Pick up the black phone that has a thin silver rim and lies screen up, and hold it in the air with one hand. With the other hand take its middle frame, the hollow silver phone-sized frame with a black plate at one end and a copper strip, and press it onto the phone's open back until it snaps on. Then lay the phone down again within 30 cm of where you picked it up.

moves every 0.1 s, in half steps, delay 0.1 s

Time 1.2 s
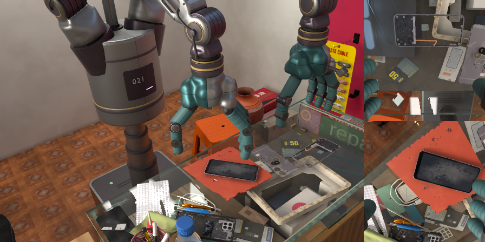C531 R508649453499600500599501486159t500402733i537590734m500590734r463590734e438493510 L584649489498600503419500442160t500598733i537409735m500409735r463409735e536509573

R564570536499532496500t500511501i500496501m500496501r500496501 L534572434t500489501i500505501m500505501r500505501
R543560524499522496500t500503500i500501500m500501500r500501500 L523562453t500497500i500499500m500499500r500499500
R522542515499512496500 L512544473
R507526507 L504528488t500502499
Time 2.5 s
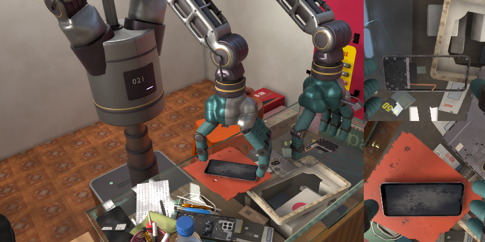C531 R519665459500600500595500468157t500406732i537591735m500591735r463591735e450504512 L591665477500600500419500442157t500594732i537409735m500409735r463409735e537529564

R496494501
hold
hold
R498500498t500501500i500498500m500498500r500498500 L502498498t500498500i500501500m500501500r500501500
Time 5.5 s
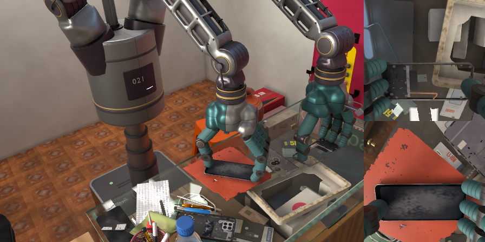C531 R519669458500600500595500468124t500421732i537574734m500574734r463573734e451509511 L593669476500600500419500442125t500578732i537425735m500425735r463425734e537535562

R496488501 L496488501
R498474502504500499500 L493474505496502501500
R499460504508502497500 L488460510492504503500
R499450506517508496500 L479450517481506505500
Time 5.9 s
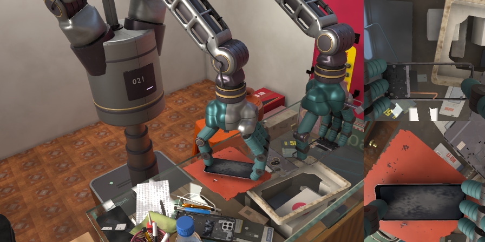C531 R519666459501600503594500467124t500421732i537574734m500574734r463573734e449507510 L592665476499600497418498443125t500578732i537425735m500425735r463425734e538529565

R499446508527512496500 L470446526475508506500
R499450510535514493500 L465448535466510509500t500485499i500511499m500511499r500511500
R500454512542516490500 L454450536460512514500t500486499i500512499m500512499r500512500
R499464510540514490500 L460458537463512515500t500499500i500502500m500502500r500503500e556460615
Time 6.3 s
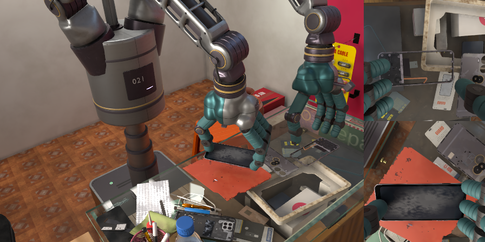C531 R520657461505598521592504460124t500421732i537574734m500574734r463573734e443508504 L586657481496598479415485450103t500565732i537434735m500433734r463434734e543512579

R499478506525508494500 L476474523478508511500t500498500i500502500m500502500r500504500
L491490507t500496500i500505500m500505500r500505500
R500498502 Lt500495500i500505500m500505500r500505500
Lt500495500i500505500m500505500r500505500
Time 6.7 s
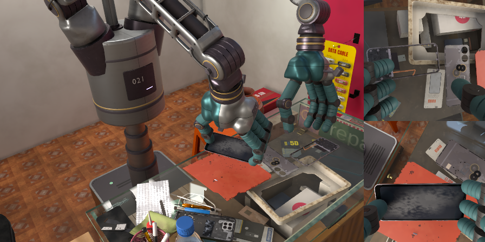C531 R520653463509593535590508456124t500421732i537574734m500574734r463573734e438516497 L581653483490593466413475457090t500559732i537440735m500440734r463441735e550505595

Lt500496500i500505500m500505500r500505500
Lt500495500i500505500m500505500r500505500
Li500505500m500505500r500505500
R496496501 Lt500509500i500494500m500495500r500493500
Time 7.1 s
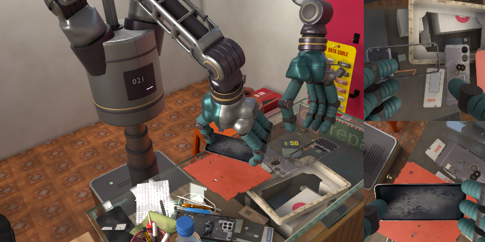C531 R520653463509593535590507456124t500421732i537574734m500574734r463573734e438515497 L581653484489593466414474457080t500554732i537445735m500445734r463446735e550506595

Lt500516500i500488500m500488500r500487500
L496496501t500520500i500482500m500482500r500481500
Lt500520500i500482500m500481500r500481500
Lt500517500i500484500m500484500r500484500
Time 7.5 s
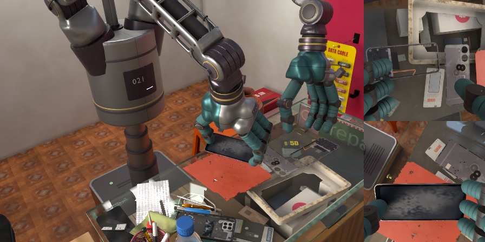C531 R520653463509593535590507456124t500421732i537574734m500574734r463573734e438515497 L581653484488593466414474457115t500572732i537429735m500429735r463429735e550505595

hold
hold
hold
hold
hold
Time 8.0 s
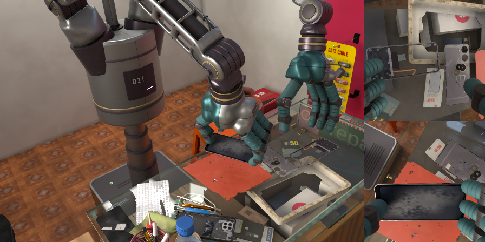C531 R520654463509593535590507456124t500421732i537574734m500574734r463573734e438515497 L581653484488593466414474457136t500583732i537419735m500419735r463419735e550505595

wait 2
L500498498504500499500
L503498496511500496500
L503500490519500493500
L506502485528498490500
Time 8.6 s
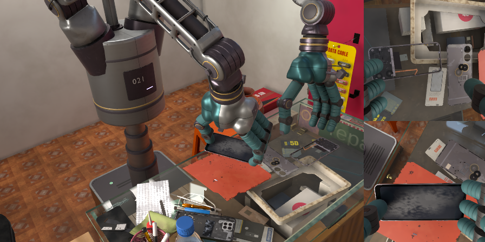C531 R520653463509593535590507456124t500421732i537574734m500574734r463573734e438515497 L583653483490596472413478456136t500583732i537419735m500419735r463419735e547506589

L515510480534496487500
L524518475535494485500
L526526475530494488500
L525526479522494489500
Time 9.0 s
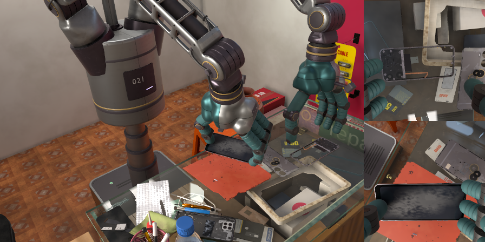C531 R520654463509593535590507456124t500421732i537574734m500574734r463573734e438515497 L588657479497600495414494449136t500584732i537419735m500419735r463419735e538518570

L520524487511496492500
R497494504 L513516492503496494500
L507508497
L500500500
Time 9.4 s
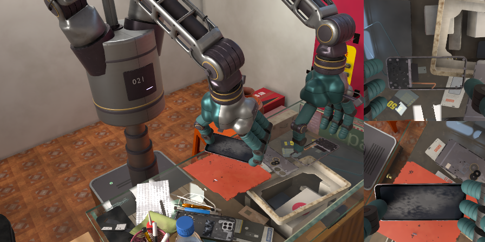C531 R520653463509593535590507456124t500421732i537574734m500574734r463573734e438515497 L591661477499600500416500446136t500583732i537419735m500419735r463419735e536528563

hold
R498496502 L498496502500500498500
L498496502500500498500
hold
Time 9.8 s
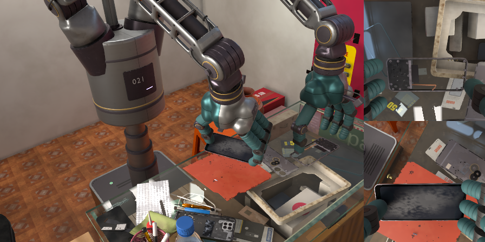C531 R520653463509593535590507456124t500421732i537574734m500574734r463573734e438515497 L592661477500600500416500446136t500583732i537419735m500419735r463419735e536528563

L495502503
L497510504
L498522502
L498528502
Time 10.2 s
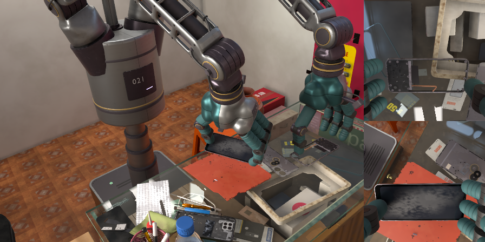C531 R520653463509593535590507456124t500421732i537574734m500574734r463573734e438515497 L592664477501600500416501446136t500583732i537419735m500419735r463419735e536529563

L495526503
L499516504
L500506502
L498502502
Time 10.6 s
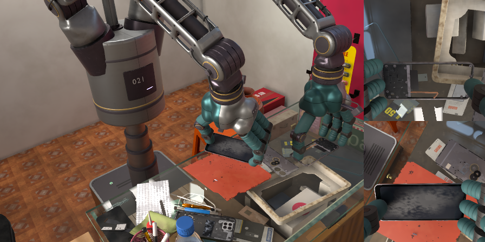C531 R520654463509593535590507456124t500421732i537574734m500574734r463573734e438515497 L592669477500600500416501446136t500583732i537419735m500419735r463419735e536532562

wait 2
Lt500501500
Lt500491500i500504500m500505500r500504500
Lt500492500
Lt500495500i500505500r500505500
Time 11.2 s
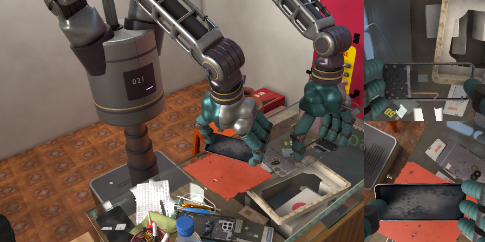C531 R520654463509593535590507456124t500421732i537574734m500574734r463573734e438515497 L592669477501600500416500446131t500580732i537421735m500421734r463421735e536532562

Lt500502500i500505500m500505500r500505500
L497500504i500505500m500505500r500505500
Li500505500m500505500r500505500
L495498503i500505500m500506500r500505500
Li500505500r500505500
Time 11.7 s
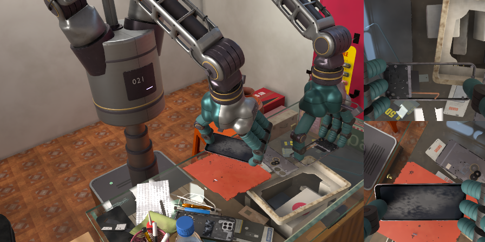C531 R520653463509593535590507456124t500421732i537574734m500574734r463573734e438515497 L592669477501600500416501446128t500582732i537426735m500425734r463426735e536532562

Li500505500m500506500r500505500
Li500505500m500506500r500505500
Li500505500r500501500
Li500501500m500500501
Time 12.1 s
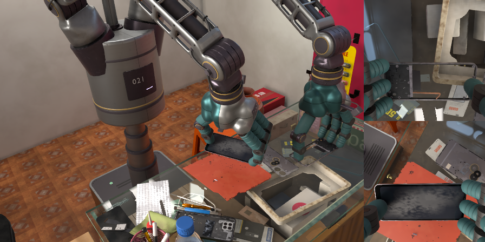C531 R520654463509593535590507456124t500421732i537574734m500574734r463573734e438515497 L592669477501600500416501446125t500584732i537430734m500430734r463430734e536532562

Lt500489500i500503500m500503500r500503500
Lt500482500i500506500m500506500r500506500
Lt500477500i500509500m500509500r500509500
Lm500510500
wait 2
R498492502504502499500 L498494502
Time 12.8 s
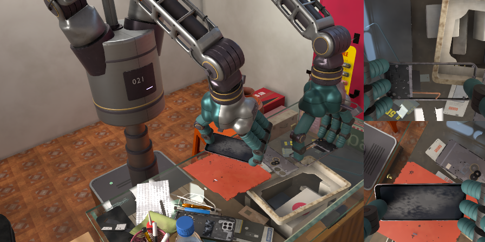C531 R520654463509593535590507456124t500421732i537574734m500574734r463573734e438515497 L592669477501600500416501446125t500582732i537429735m500429735r463429735e536532562

R499488504508502499500 L497488504
R499482506517506496500 L493476505496500501500
R499478510523508495500 L489462508492502503500
R497472510529512494500 L481450517483506506500
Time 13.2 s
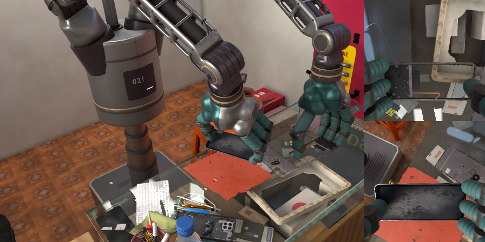C531 R521651464512589544588511454124t500421732i537574734m500574734r463573734e436520494 L591665477501600497415499447125t500582732i537429735m500429735r463429735e537526565

R500468514535514493500 L472444526475508508500
R502470516536514491500 L464446537464510511500
R502470516536514491500 L456448540458512514500
R500472516535514493500 L455454542457514516500e564458631
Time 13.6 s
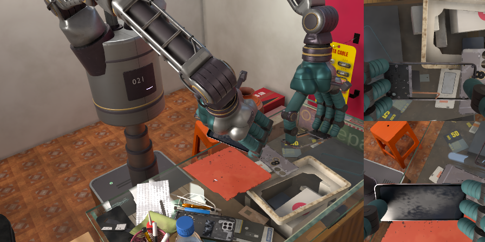C531 R522644467521575562584519449124t500421732i537574734m500574734r463573734e432532488 L584656483495596474412483456125t500582732i537429735m500429735r463429735e545506586

R500476514533512493500 L458458538459512518500e561484622
R500478512531512492500 L460462537459512518500e563506620
R500478512529512494500 L463464535461512517500e565526621
R498478514527510494500 L465466533463512517500e564542618
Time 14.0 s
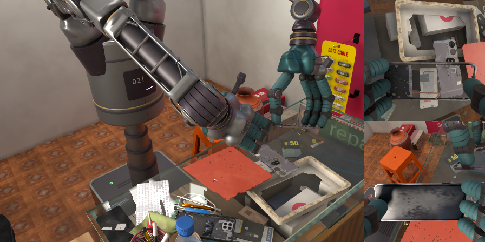C531 R523639470529559575580527447124t500421732i537574734m500574734r463573734e429544484 L575648489484585449410466472125t500582732i537429735m500429735r463429735e555500612

R500478514525510494500 L465468531463512517500e560558614
R498480514527510494500 L465470531461512517500e558570616
R500478514527510494500 L463470531461514517500e554582613
R498478514527512494500 L463468531459514516500e549592608
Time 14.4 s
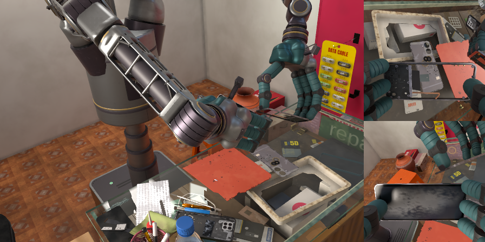C531 R523636473535546582578534447124t500421732i537574734m500574734r463573734e427550482 L568643495475570434411455487125t500582732i537429735m500429735r463429735e562506630

R500474516531512492500 L459464534455514518500e543602607
R497474520535514493500 L452462537447516519500e539620607
R499472522538514491500 L450458539443516520500
R499470520538516491500 L448456541441516520500
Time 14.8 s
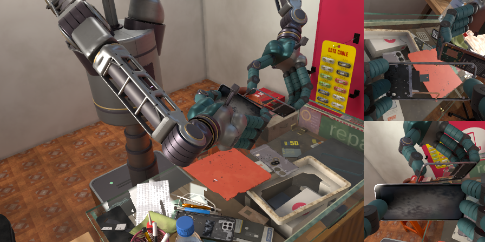C531 R525629476546522586575543449124t500421732i537574734m500574734r463573734e420559479 L557634502459540418417447516125t500582732i537429735m500429735r463429735e571528659

R502474525533514493500 L449458533445516520500
R506476527527510494500 L450464521451514517500
R508484527519506495500 L454472508461512515500
R510490526512504498500 L462480497472508510500
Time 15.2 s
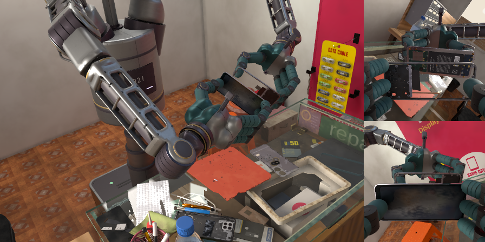C531 R527625481553504585573550452124t500421732i537574734m500574734r463573734e415561477 L548626507449511415424448539125t500582732i537429735m500429735r463429735e573548670

R507494521 L473488490483504508500
R504494515 L482494487
R501494508 L489496492
L494496497
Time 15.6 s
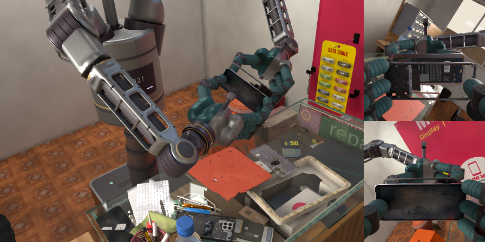C531 R529624485554500584572551453124t500421732i537574734m500574734r463573734e414561477 L543624505446500416427449546125t500582732i537429735m500429735r463429735e573561670

hold
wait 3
R495496503
hold
hold
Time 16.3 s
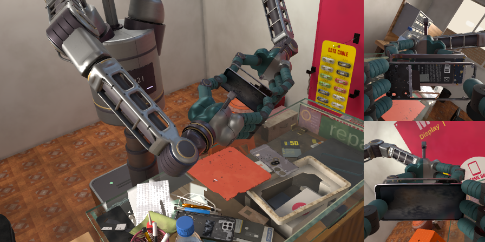C531 R529624485554501584572551453124t500421732i537574734m500574734r463573734e414560477 L543624505447500415427449546125t500582732i537429735m500429735r463429735e573561670

hold
L493496493
L490494486
L483492477
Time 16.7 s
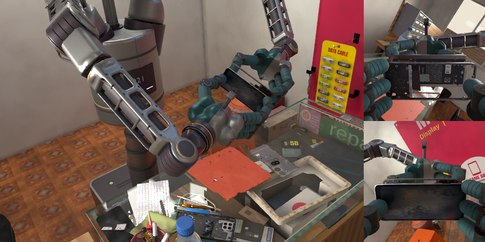C531 R529624485554501584572551453124t500421732i537574734m500574734r463573734e414560477 L542624504446500416427449546125t500582732i537429735m500429735r463429735e573561669

L480492471
L478494471
L481496475
L486496484502498500500
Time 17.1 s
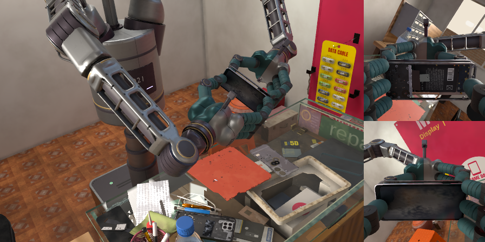C531 R529624485554501584572551453124t500421732i537574734m500574734r463573734e414560477 L539624498446500416428449546125t500582732i537429735m500429735r463429735e573562666

L489494490
L491494495
L492496497
R498496502500500498500 L494496497
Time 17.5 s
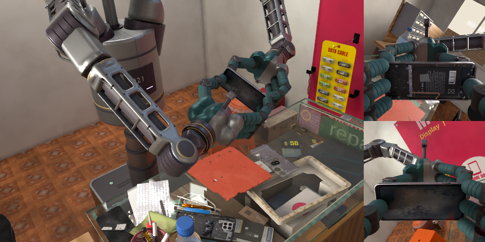C531 R529624485554501584572551453124t500421732i537574734m500574734r463573734e414561477 L538624496447500415427449545125t500582732i537429735m500429735r463429735e574563664

hold
hold
R497494506 L494496499
hold
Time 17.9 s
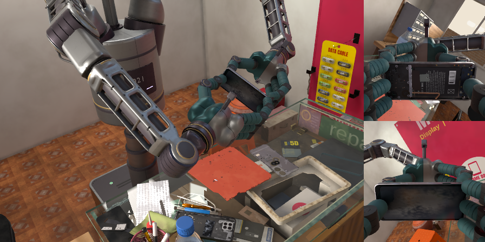C531 R529624485554501584572551453124t500421732i537574734m500574734r463573734e414561477 L538624496447500415427449545125t500582732i537429735m500429735r463429735e574563664

L494496499500500500500t500479500
R497494504 L496496499t500487500i500503500m500503500r500503500
R498494502 Lt500501501i500490500m500490500r500490500
R496494501 L498496502t500510501i500482500m500483500r500482500
R494494501 Lt500513500i500480499m500481499r500481499
R492496497 L501496508t500516499i500488499m500486499r500488499
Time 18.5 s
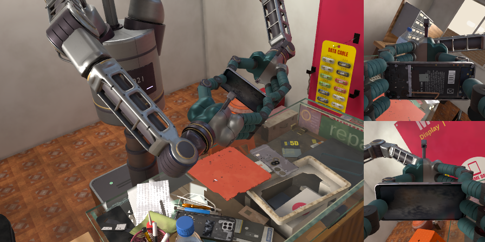C531 R529624485554500584572551454124t500421732i537574735m500574734r463573735e414561477 L538624496447500415427449545139t500585733i537417735m500417735r463417735e574563664

R489498490498500500500 L504496515t500513499m500494500
R486502482490496501500 L514496528t500504499i500499500
R483508475481494503500 L522496542t500498500m500501500
R486516472469488506500 L531496553m500501500
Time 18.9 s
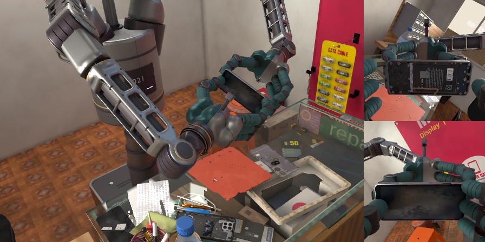C531 R527625482553503585573550453124t500422732i537574735m500574734r463573735e415561477 L540624499447500415427449545161t500597732i537409734m500408735r463409734e573562667

R488522474458484508500 L532496557
R493524477450482509500 L532498555
R493528477446480510500 L527498550
R491528477444480510500 L521496539
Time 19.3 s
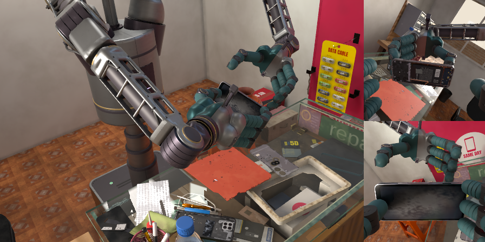C531 R525632476542533585576538448124t500422732i537574735m500574734r463573735e424553481 L548624512447501415427448545157t500594732i537409734m500409734r463409734e572557675

R491528477444480510500 L514496526
R491530477444480512500 L506496513
R491530478444480512500 L501496506
R493530481444480512500
